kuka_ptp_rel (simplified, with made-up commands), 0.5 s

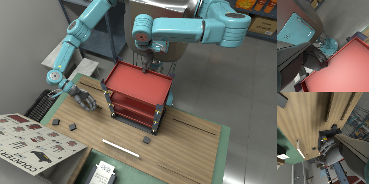R joints 64 26 -57 41 -64 77 -37, 604 -145 1024, 49 86 -15, -64 24 -73, 16, tips 15 31 124, 24 62 125, 7 62 125. L joints 115 20 -99 100 -59 87 77, 391 60 1190, 44 -2 -90, 90 1 44, 0, tips 15 -39 124, 23 -53 124, 6 -55 125. Torso joints 416. Base. Camera 834 218 1785, -46 -20 -86, -39 92 -1

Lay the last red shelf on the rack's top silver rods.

R: GRIP(16.5)
L: PTP_REL {A1 -0.99, A2 0.01, A3 -0.71, A4 0.53, A5 -1.11, A6 -1.08, A7 0.15}
